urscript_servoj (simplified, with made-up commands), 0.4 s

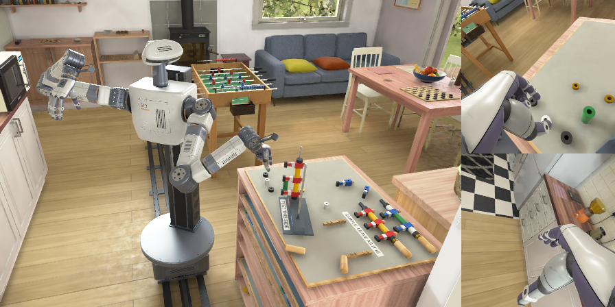R joints 116 73 -63 133 -81 104 -119, 360 -270 356, 0 0 -100, 100 0 0, 96, tips 15 -12 123, 21 106 124, 4 106 125, -13 107 122, -28 104 102. L joints 56 1 80 137 -89 -85 56, 87 552 114, 1 34 -94, 100 5 3, 26, tips 15 -18 124, 15 -75 126, 7 -44 74, -10 -40 66, -21 -39 59. Torso joints 643. Base. Camera 1413 811 932, -82 -28 -49, -33 94 2
right: servoj([2.0271, 1.2741, -1.0962, 2.3264, -1.4070, 1.8211, -2.0815])
right: rq_move(0)
right: set_thumb([0.015, -0.012, 0.123])
right: set_index([0.021, 0.106, 0.124])
right: set_middle([0.004, 0.106, 0.125])
right: set_ring([-0.013, 0.107, 0.122])
right: set_little([-0.028, 0.104, 0.102])
left: servoj([0.9713, 0.0183, 1.3953, 2.3895, -1.5541, -1.4836, 0.9728])
left: rq_move(185)
left: set_thumb([0.015, -0.018, 0.124])
left: set_index([0.015, -0.075, 0.126])
left: set_middle([0.007, -0.044, 0.074])
left: set_ring([-0.010, -0.040, 0.066])
left: set_little([-0.021, -0.039, 0.059])
set_torso([0.643])
set_base([0.000, 0.000, 0.0000])

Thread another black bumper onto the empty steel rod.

right: servoj([2.0269, 1.2735, -1.0965, 2.3269, -1.4074, 1.8211, -2.0806])
left: servoj([0.9004, -0.0222, 1.5483, 2.4216, -1.5800, -1.4891, 1.2126])
left: set_middle([0.007, -0.044, 0.073])
